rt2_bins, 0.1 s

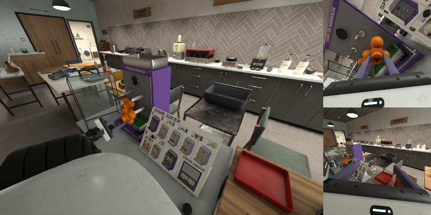R 334 -289 503, 58 81 -11, 79 -59 -15, 128. L 251 700 180, 90 41 -14, 17 -63 -76, 47. Base. Head 55 31. Camera 122 74 629, 49 70 -52, 82 -58 0

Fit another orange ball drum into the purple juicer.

0 128 128 128 128 128 128 0 135 130 128 128 128 128 187 128 128 128 128 128
